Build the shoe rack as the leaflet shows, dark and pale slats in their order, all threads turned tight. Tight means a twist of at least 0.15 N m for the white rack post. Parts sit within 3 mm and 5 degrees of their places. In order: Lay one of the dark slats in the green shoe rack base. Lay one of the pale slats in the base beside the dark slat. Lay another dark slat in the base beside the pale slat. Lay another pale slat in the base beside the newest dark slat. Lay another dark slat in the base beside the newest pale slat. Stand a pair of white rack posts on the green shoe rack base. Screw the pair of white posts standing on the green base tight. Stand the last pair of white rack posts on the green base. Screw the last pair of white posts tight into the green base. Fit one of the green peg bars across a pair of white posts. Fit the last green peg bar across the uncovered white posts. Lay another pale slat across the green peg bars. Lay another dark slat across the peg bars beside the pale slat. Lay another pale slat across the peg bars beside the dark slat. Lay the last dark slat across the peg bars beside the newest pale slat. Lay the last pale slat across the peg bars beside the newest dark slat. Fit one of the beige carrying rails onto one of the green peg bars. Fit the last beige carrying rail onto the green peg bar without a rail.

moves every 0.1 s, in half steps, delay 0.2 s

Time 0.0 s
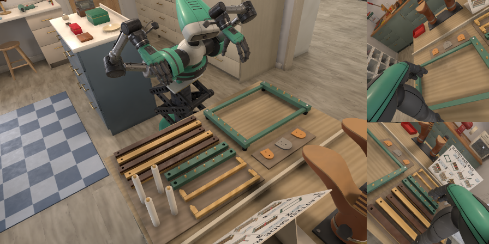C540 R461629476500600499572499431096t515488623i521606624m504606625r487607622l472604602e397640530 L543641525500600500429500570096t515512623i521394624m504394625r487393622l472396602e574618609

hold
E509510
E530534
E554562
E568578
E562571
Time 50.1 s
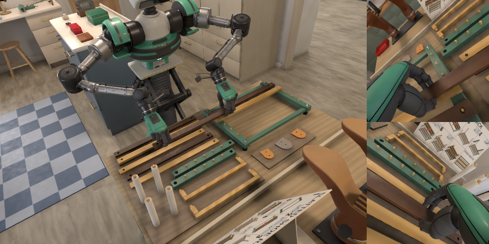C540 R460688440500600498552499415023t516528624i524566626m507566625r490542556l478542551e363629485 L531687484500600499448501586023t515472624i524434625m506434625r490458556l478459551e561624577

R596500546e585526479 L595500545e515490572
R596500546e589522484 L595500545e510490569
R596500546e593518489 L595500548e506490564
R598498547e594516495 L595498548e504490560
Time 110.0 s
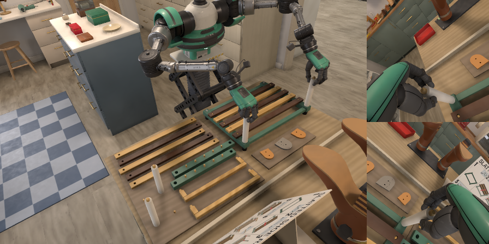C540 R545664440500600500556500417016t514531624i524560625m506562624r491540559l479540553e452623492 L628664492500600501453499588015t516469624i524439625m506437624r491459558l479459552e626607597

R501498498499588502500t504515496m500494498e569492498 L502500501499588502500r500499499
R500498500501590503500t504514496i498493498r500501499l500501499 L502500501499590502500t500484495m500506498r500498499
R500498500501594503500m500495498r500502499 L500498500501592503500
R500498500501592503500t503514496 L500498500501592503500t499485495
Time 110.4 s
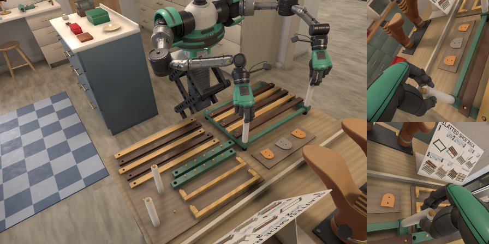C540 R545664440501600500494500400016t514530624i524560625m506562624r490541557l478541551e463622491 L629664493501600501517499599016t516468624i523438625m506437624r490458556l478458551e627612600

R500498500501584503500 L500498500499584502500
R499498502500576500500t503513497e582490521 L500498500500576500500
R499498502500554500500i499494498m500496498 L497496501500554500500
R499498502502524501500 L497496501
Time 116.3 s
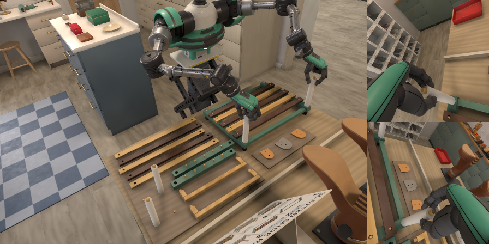C540 R545664440499600500594501465016t514531624i524561625m506563624r490540560l479539554e453624492 L629664492500600501410500544015t517469624i524439624m506438624r490460562l479461556e621606588

R501500498500594500500t504517495i498492498 L502502501499594502500t498483494i500506498l500499498
R501500498499590502500t504516496m500493498l500501499 L503502502501590503500t498485495m500506497r500499498l500499498
R501500498499590502500t504515496i498493498m500494498r499501499l500501499 L502500501501588503500t498486495i499505498l500499498
R501500498499588502500t504514496 L503500499499588502500i499506498
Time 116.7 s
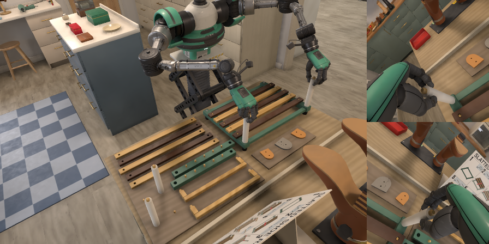C540 R545664440501600501549500413016t514531624i524561625m506562624r491540558l479540552e453621492 L629664492500600500461500592016t517468624i523438625m506437624r490460559l479460553e627608600

R501500498501590503500t504513496i499494498m500495498r499501499l500501499e583494502 L503500499499588502500t499484495i499507498m500508497r499499499l500499499
R501500498501594503500t503512497m500496498r500501499 L502500501499592502500t499480493i499509497m500509496
R500500500499592504500t503511497i499495498r500502499 L500498500501592503500t499478492i498510497m500510496r500499499
R500500500499584504500 L500498500501584503500t499478492i498511497m500512496r500498499
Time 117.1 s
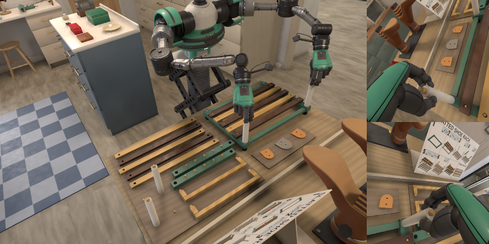C540 R545664440501600500485500401016t515530624i524561625m506562625r490541557l478542551e467621491 L629664493501600501525499597016t517468624i524438624m506437624r490459557l478459552e626614598

R500498500501578503500t504513496i499494498 L500498500500576500500t499479492
R499498502502554501500t504514496m500495498 L499498502500552500500
R499498502501524503500t504516495i499493498m500494498 L497498501502522501500t499481493i498509497m499510496
Rm500493497 Lt499483494i499507498m499508497
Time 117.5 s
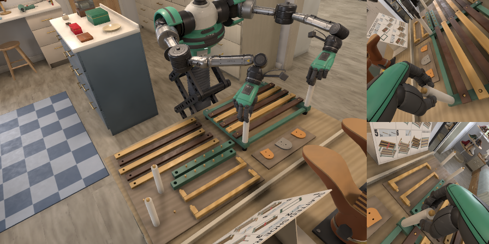C540 R546664439501600500430500429017t514530624i524561625m506563624r490543556l478542551e486621494 L629664493500600500577500563015t516468624i524438625m506437625r490457556l478458551e618617582

Rt505516495 Lt499484495i499506498
Ri498492497 L500498500t500485495
hold
R500498500500492500500t502510497i499495498m500496498 L500498500501492498500t500490497i499504499m500505498
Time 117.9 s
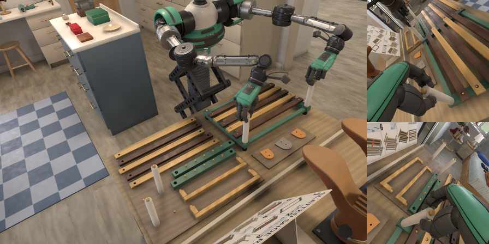C540 R546664440500600500423500436016t515531624i524561625m506563624r490543556l478542551e489621496 L629664493500600500583500555016t515468624i524438625m505437625r490457556l478458551e614617577

R500498500501464498500t500502500i500499500m500499500e458496484 L502498501499466497500t500498500i500501500m500501500e539498557
R499498502501440498500t500499500i500501500m500501500 L502498501498440499500t500501500i500499500m500499500
R499498502502426501500i500501500m500502500 L501500503500424500500t500501500i500499500m500499500
R499500502502414501500t499499500i500502500m500502500 L500500500500414500500t500502500i500498500m500499500e535482581
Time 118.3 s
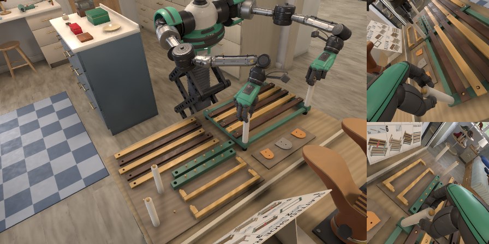C540 R546664439500600500431500428017t515530624i524562625m506563624r490543556l478542551e486621494 L629664493501600501577499564017t515470624i524438625m505437625r490457556l478458551e618617582

R499500502501410498500t499498500i500502500m500503500 L500500500498408499500t500502500i500498500m500498500
R499500502501410498500t499495500i500506500m500505500r500499502l500499501e415498494 L500500500497408501500t500506500i500494500m500495500r500501502l500501501
R499500502501412498500i500506500r500497503l501497503 L498500499497412501500i499494500r500500504l500500503
R499500502501412498500t500497500m500503501r500499505l500499504 L498500499498414499500r500501504l500501503
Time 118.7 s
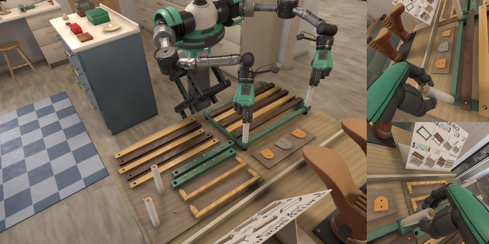C540 R546664440500600500485500401022t515528624i524564625m506565625r490543556l478542551e468621491 L629664493501600501526499597022t515471624i524435625m506434625r490457556l478458551e626613598

R499500502501414498500r500499504l500499503 L500500500498412499500i500499500m501499500l501503504e497490491
R500500500501412498500l501499505 L501498498498410499500r500503504l501502504
R500500500501408498500r500500502 L501500498500406500500r500502504l501501503
R498500499501406498500r500500502l501500504 L499500497501404498500r500502503
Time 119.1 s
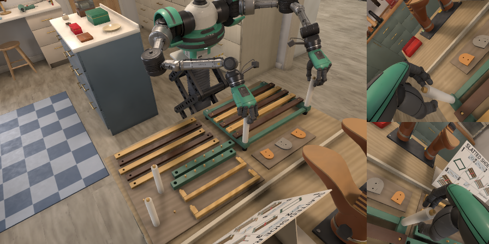C540 R545664440499600500548500412031t515524624i524570625m506570625r490541561l478540554e454621492 L629664493500600500462500592032t515476624i523429625m506430625r490458560l478460555e627608601

R497498498501404498500r500500502l500500502 L499500497501404498500r500500502l500500502e467490427
R498498499503404499500r500500502 L500500500501402498500r500500502
R500498500501402498500r500500502 L500498500501400498500
R502498501501406498500 L497498501502406501500e443500416
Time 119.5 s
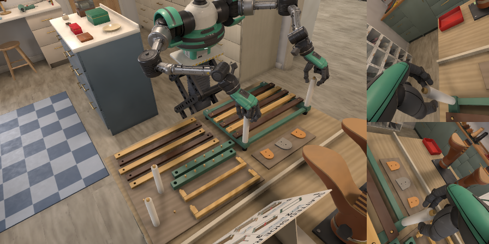C540 R545664440499600500593501464032t515523624i524570625m506570625r490541563l479539559e452623492 L629664492500600499411500546032t515477624i524430625m506430625r490460564l479461558e622607589

R502498501501418498500 L497500501502418501500
R500498500500428500500r500500501 L497498501501428498500
R499498502498450499500 L496500502501448498500
R499498502500476500500
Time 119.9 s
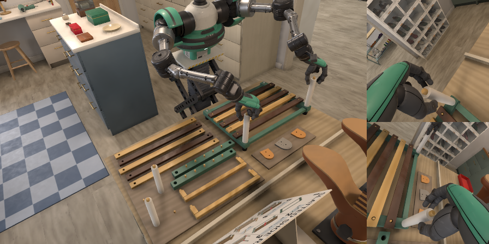C540 R545664440500600501595500530032t515523624i524570625m506570625r490541565l479539559e469623491 L629664492500600499402500480032t515477624i524430625m506430625r490460566l478461559e611607573

R497498501499494502500 L499498502502496501500
hold
R498500499 L499500502500500500500
hold
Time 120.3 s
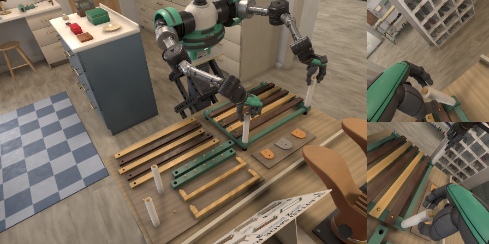C540 R545664440500600501586499552032t515523624i524570625m506570625r490541566l479539559e480620492 L629664492501600500409501458032t515477624i524430625m506430625r490460566l478461559e605609567

Rm500499500
Rt500505500i500496500m500495500 Lt500495500i500505500m500505500
R503500499 L502498501
Rt500505500i500496500m500495500 Li500505500m500505500
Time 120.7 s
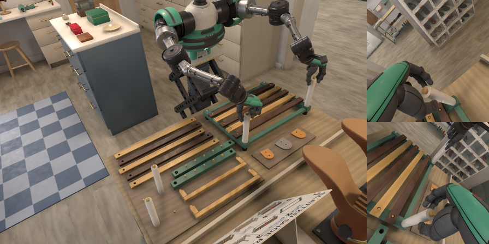C540 R545664440500600500586500551031t515524624i524570625m506569625r490541566l479539559e480620492 L629664492501600500409501458032t515476624i524430625m506430625r490460566l478461559e605609567

Rt500504500i500496500m500496500 Lt500496500i500505500m500505500
R500498500500502500500t500499500i500496500 L500500500t500496499i500501499m500502499
Rt500504499i500499500m500498499 L500500500500502500500t501485495i499506498m499506497r500499498l501499498
R500500500500518500500t501515496i499496499m500494497r500500498l500501498e461506493 L500500500500518500500t503476491i498509496m499509495r500500497
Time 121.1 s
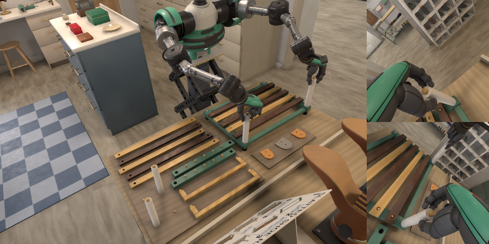C540 R545664440500600500586500551021t515528625i524564625m506563626r490541566l479539559e481620493 L629664492501600500409501458020t515472624i524437625m506437625r490460566l478461559e605609567

R500500500500544500500t502525492i498491497m500490495r500500497l501500497 L502500501500544500500t503474490i498511496m499511495r500500497l501500497e537482539
R501500503500562500500t502524491m500490495r500500497l501501497 L503498502499562502500t503471488i498513495m500513494r500500497l500500498
R502500504500578500500t502523492i499490497m500488496r500500497l501501497 L503498502501578503500r500500497l500500498
R503500502500590500500t503521493r500500497 L504500501502592501500i498514496m500514495r500500497l500499498
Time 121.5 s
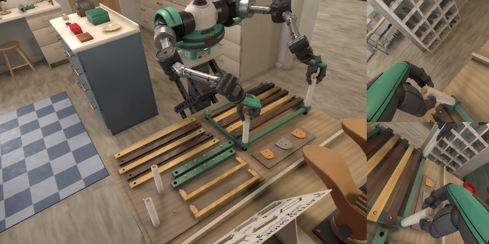C540 R545664439499600500595500531016t515531624i523562625m506562625r490541564l479539557e472622491 L629664492501600500402501479016t516469623i523438624m505438624r490460563l479461557e609608571

R503500502500596500500t503520493i499491497m499489496r500500497l500500498 L504500501500598500500t502472489i498513496m499513495r500500497l501499498e551494582
R502502501500596500500t503518494i498493498m499491497r500500497l500500498 L503500502499596502500t502473489i498512496m499512495l500499498
R502502501500596500500t503515495i498495498m499493497l500500498 L502502501499596502500t501476491i499510497m500509496r500499498l500499498e535500574
R502502501499596502500t503513497i499496499m500494498r500501497l500501498 L502502501499596502500t501480493i499508497m501508497r500499498l500500498
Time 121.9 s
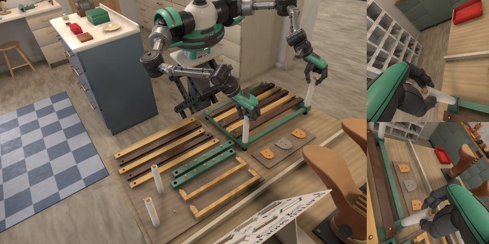C540 R545664440499600500594501466016t514531624i524561625m506562625r490541560l479540554e454623492 L629664492500600501410500544015t516469624i523439624m505439624r490460559l479460554e620606586

R503502499499594502500t503511497i499496499l500501498 L502502501499594502500t500483495i499507498m500506498l500499498
R503502499499590502500 L502502501499592502500t500484495i499506498m500506498r499499499
R503502499499588502500r499501499l500501499e549492494 L502502501499590502500t499486496
R501502498499588502500t502510497 L502502501500588500500m500506498r500499499
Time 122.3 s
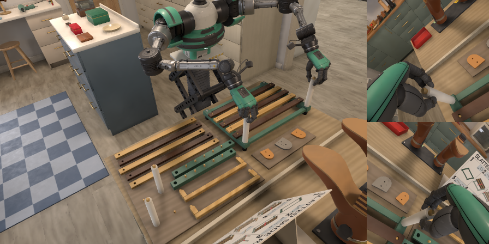C540 R545664440500600501550500413017t514531624i523562625m506562625r490541557l478541552e452621492 L629664492500600500459500591016t516469624i523438625m506438624r490459557l478459551e626607599

R501500498499588502500r500501499 L502502501500588500500t499485495r500498499
R501500498499592504500t502511497r500501499 L502500501501592503500t500484495i499507498m500507497
R500500500499594504500t502513496m500493497e594496510 L500500500501594503500t500483495
R500500500501590503500 L499500502499590502500i499508498m500508497
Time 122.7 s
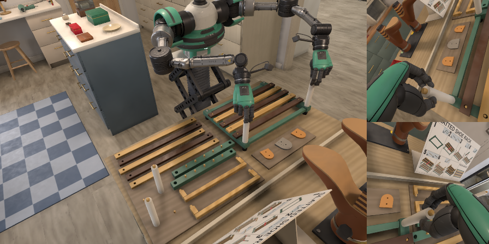C540 R545664440501600500487500401017t515530624i523562625m506562625r490542556l478542551e464620491 L629664492501600501523499597016t515469624i524438625m506438625r490457556l478458551e627613600

R500500500499582502500i499495498 L499500502500580500500
R499498502499570502500t503514496 L499498502500568500500
R499498502501542503500 L499498502500540500500
Rt503515495i499494498m500492497 L499498502502514501500t500486495i498507497m500507497
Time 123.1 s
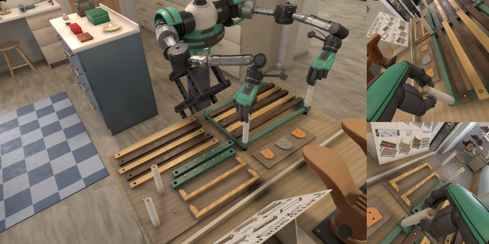C540 R546664440501600500431500428017t514530624i523562625m506562625r490543556l478542551e483620493 L629664493500600500576500565016t515469624i524438625m506437625r490457556l478458551e620617585

R499498502t503516495i499493498 Li499506498
Rt503517495m499491497 Lt500487496i499505498m500506498
Lt501485496
Lt502483495i499507498m500508497
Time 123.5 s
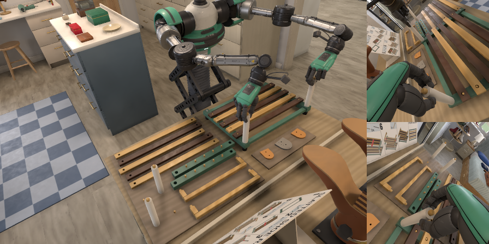C540 R545664440500600500423500436016t515531624i523562625m506562625r490543556l478542551e489620495 L629664493499600500583500555016t514469624i524439625m506437625r490457556l478458551e614617577

Rt502516495
R497496501m500492497 Lt502484495
Rt502515496m500493497
Ri499494498
Rt502514496 Lt502486495i498506498m499507497
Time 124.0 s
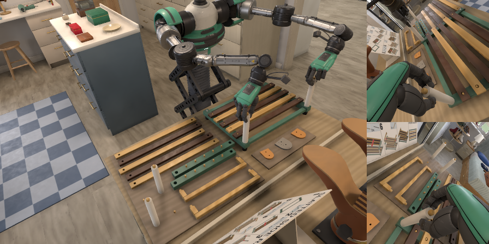C540 R545664440500600500423500436016t515531624i523562625m505561625r490543556l478542551e489620495 L629664493500600500583500555016t514469624i524439625m507437625r490457556l478458551e614617577

Rt501513496m500494497 Lt502487496i498505498m499506498
R499498502500482500500t501506498i500497499m500497499 L502500501499482497500t501494498i499503499m500503499e522496532
R499498502500454500500t499500500i500501500m500501500 L502500501499452497500t500500501i501500500m501500500
R499496502500434500500t500499500e425496479 L501500503498434499500t499501500i501500500m501499500
R501498503501420498500t499499500i500502500m500502500 L501500503497420501500t500501500i500499500m500499500
R501500503501412498500t500498500i500502500m500502500 L502500501500410500500t500502500i500498500m500498500
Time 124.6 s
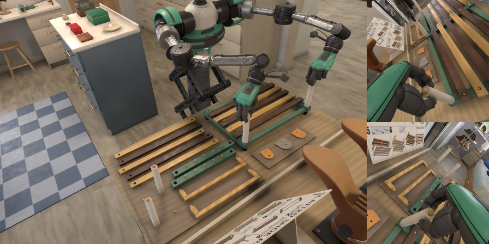C540 R545664440500600500434500425018t516529624i524563625m505562625r490543556l478542551e484620494 L629664493501600501573499568018t514470624i524438625m507436625r490457556l478458551e619616584

R499500502501410498500t500497500i500503500m500504500 L500500500500408500500t500503500i500497500m500498500e520468557
R499500502501412498500t500495500i500505500m500507500r500499502l500500502 L498500499498410499500t501505500i500494500m500495500r500501502l500500502
R500500500501412498500m501506500r500498506l501498505e430498501 L498500499496412499500i499494500m500496500r500502506l500501504
R500502500501412498500m501503500r500499505l501497505 L498500499497412501500i499496500r500501504e500484500
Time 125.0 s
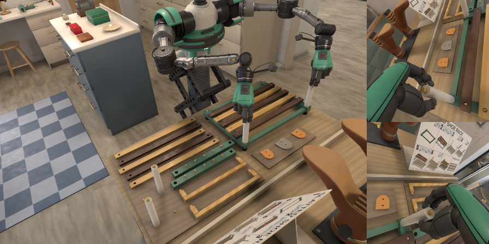C540 R545664440500600500491500400023t516527624i524566625m505565625r490543556l478542551e465620491 L629664493501600501519498598023t514472624i525435625m507433625r490457556l478458551e627613599

R500500500501412498500l501498505 L501498498500412500500i500499500r500503504l501502505
R498502499501410498500r500498503l500500503 L499500497501408498500r500502504
R499498497501408498500r500498503l500500502 L499496497499406497500l500500502
R498500499501408498500r500499503l500500502 L499498497498404499500r500500502l500500502
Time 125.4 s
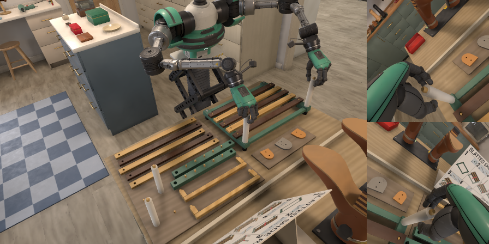C540 R545664440499600500554500416032t515523624i524570625m506570625r490541561l479539556e452620492 L629664493500600500456499590031t515476624i524429625m507430625r490459561l478460556e627608600

R500498500501406498500 L501498498500404500500r500500502
R500500500501402498500r500501502e551506496 L500500500501402498500r500499502e454498417
R501500498501402498500 L498500499501402498500e444496415
R500498500501412498500 L497498501501412498500
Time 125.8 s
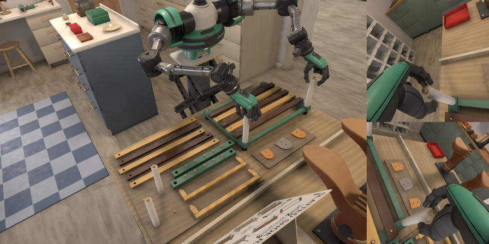C540 R545664440499600500595501470032t515523624i524570625m506570625r490540565l478539559e453623492 L629664492500600499408500540032t515476624i524429625m507430625r490461565l478460559e621607588

R500498500500424500500 L497500501502424501500
R500498500498434499500 L497500501502434501500
R499498502497458501500 L496500502500458500500e463504461
L496500502500484500500
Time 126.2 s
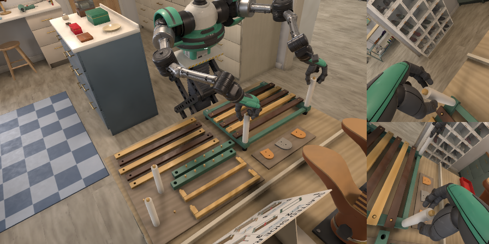C540 R545664440500600501594500535032t515523624i524570625m506570625r490540566l478539559e470622491 L629664492500600499403500476032t515476624i524429625m507430625r490460566l478460559e610608572

hold
hold
hold
hold
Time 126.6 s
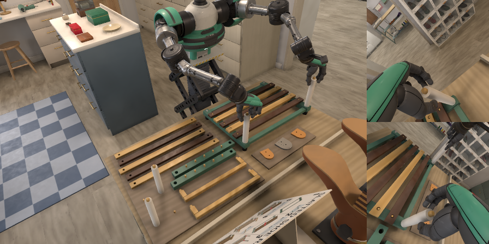C540 R545664440500600500586500551032t515523624i524570625m506570625r490540566l478539559e479620492 L629664492500600500409500458032t515476624i524429625m507430625r490460566l478460559e605609567

R500502500
R500502500
hold
hold
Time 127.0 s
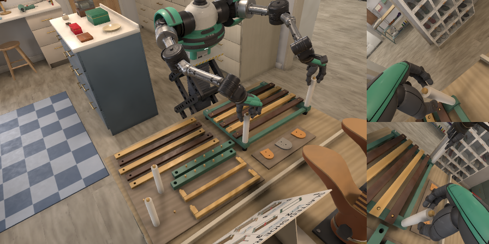C540 R545664440500600500586500551032t515523624i524570625m506570625r490540566l478539559e479620492 L629664492500600500409500458032t515476624i524429625m507430625r490460566l478460559e605609567

R502498501t500502500i500499500m500498500 L502498501t500498500i500501500m499502500
R503496502t500505500i500496500m500495500 L503498502t500496500i500507500m499505500
Rm500495500 L503498502t500496500i500504500
R501498503t499504500i500496500m500495500 Lt500496500i499504500m500505500
Rt499500500i500496500m500496500 L500498500500502500500t500501500m500502500
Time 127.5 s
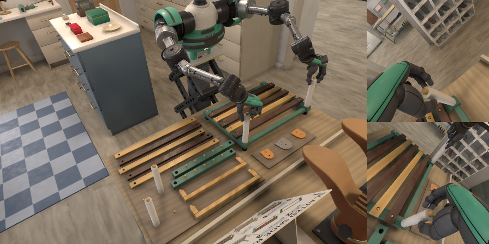C540 R545664440500600499586500551026t516526624i524568625m506567625r490540566l478539559e479620492 L629664492500600500409500458025t515474624i524433625m506433625r490460566l478460559e605609567

R500500500503506499500t500499500i500496500m500497500 L500500500500506500500t501492498i499504499m500503498r500500499
R503500499502530501500t500504499i499500500m500499499 L502500501500530500500t502479493i499509497m500508496r500500497l501500498
R502500501500556500500t501516496i499496499m500494497r500500498l501500499 L502500501502556501500t504466486i498516494m499515493
R499500502498572499500t503527491i499491497m499489495r500500497l501500497e395514492 L503498502502570501500t504465484i498515494m499515493r500500497l501500497
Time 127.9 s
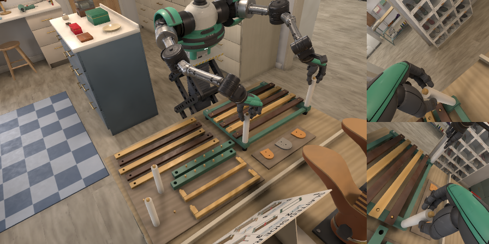C540 R546664440500600501588500547021t515526625i524563625m506563625r490540566l478539559e479620492 L629664492500600500407500462019t515471624i523437624m506437624r490460566l478460559e605609568

R501500503498584499500t504529489i499489496m499487494r500500497 L503498502500584500500t503466485i498514495m500514494r500500497
R502500504500594500500t504527490i498489496m499486494r500500497l500500497 L503500502499594502500t502468486r500500497l500500498e554488581
R503500502501596498500t504524491r500500497 L505500503499598502500t502471488i498513496m500513495r500500497l500500498
R503500502500596500500t504523492i499490497m500487495r500500497l500500498 L503502502499598502500t501474490i498510497m500511496r500500497l500500498
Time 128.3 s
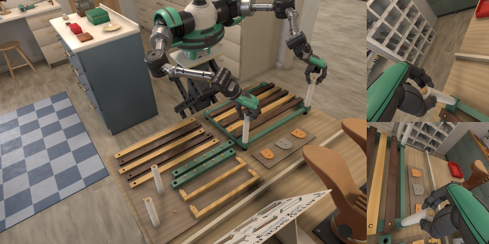C540 R545664440499600500600501492016t514531624i524562624m506562625r490540563l479540557e459623491 L629664492500600500402500518015t516469623i523439624m505438624r490460562l479460556e616607579

R503500502500596500500t504521492i499491497m500488495r500500497l501501498 L503502502500596500500t500477491i498508497m500509496l500499498e531506569
R502500501500596500500t503518494i499492498m500489496l501501498 L503502502502596501500t499482494i499506498m501506497r500499498l500499498
R502502501499592502500t503517495i499493498m500491497r500501497l500501498 L503502502501592503500t499484495i499505498m500506498r500499498l500499498
R503502499499588502500t503515496i499494498l500500498 L503502502499590502500t498486496m500506498
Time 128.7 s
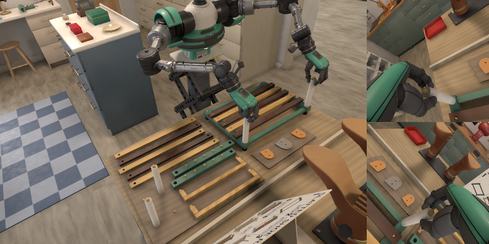C540 R545664440500600501570500429016t514531624i523562625m506562625r490540559l479540554e450620492 L629664492501600501438500578015t517469624i523439624m506438624r490460559l479460553e625606595

R503502499499588502500t503514496m500491497l500501498e559490494 L502502501499588502500r499499499l500499499
R500502500501588503500t503513496i499495498r499501499l500501499 L502502501499588502500t499483494i499507498m500507497
R500500500501590503500t503512497 L502502501499588502500t499482494i499508498m500508497r500499499
R500500500501594503500r500502499 L502502501499592502500t499481493m500509496r500498499
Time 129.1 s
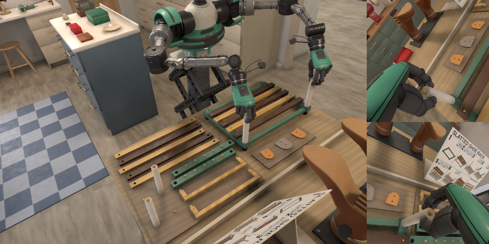C540 R545664440501600500512500401017t514531624i523562625m507563625r490541557l479541551e458619491 L629664492501600501499499600016t516469624i523438624m506438624r490459557l478458551e627611601

R500500500501592503500t502514496i499494498m499491496 L502500501501592503500t499480493i498509497e472518431
R502500501501584503500 L502500501502584501500
R499500502501576503500 L502500501500576500500t499481493
R499500502501556503500t503515496 L500498500500558500500
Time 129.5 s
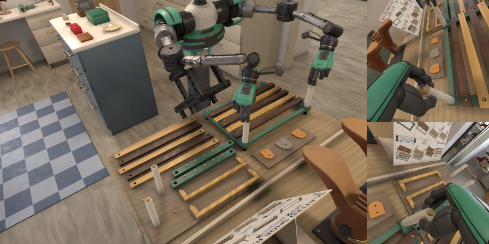C540 R545664440501600500448501415017t515530624i523562624m506562625r490543556l478542551e476619492 L629664493500600500561500579016t516469624i524438625m506437624r490457556l478458551e624616592

R501500503501528503500 L500498500500528500500
Rt502516495
hold
hold
